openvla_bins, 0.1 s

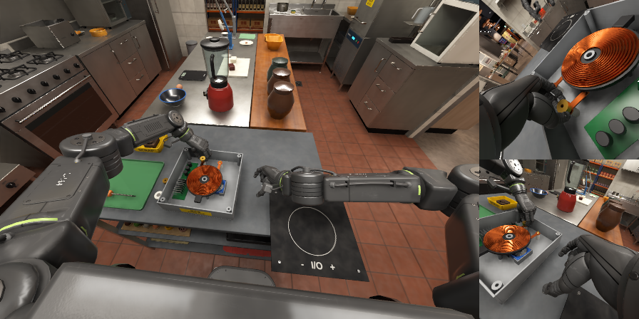R 59 85 540, -43 57 69, -6 -79 61, 40, tips 12 3 105, 13 75 105, 5 36 62, -8 34 56, -17 33 50. L -168 -8 731, 2 62 79, -97 -19 17, 17, tips 14 -24 104, 20 -56 105, 4 -52 104, -9 -36 47, -18 -35 42. Base. Head 6 52. Camera 629, 0 -62 -78

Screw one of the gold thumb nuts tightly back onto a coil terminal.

128 128 128 128 128 128 126 128 128 128 128 128 128 128 128 128 128 128 128 128 128 128 128 128 128 128 128 128 58 128 129 128 128 127 128 128 127 128 128 128 128 128 128 128 128 128 128 128 128
